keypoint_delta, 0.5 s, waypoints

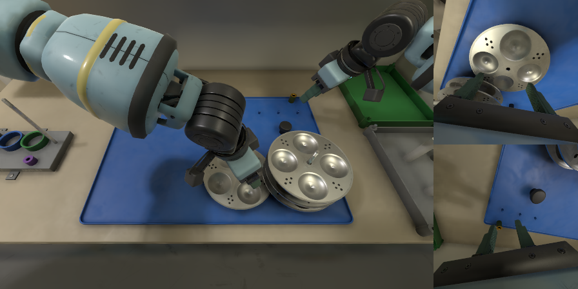R 258 352 405, -21 94 28, -84 -2 -55, 40. L 61 387 206, 30 94 16, -46 0 89, 91. Base. Head 0 56. Camera 443, 0 83 56, 100 0 0

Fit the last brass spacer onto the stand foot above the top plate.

R472536555543497495525499541 L500500500
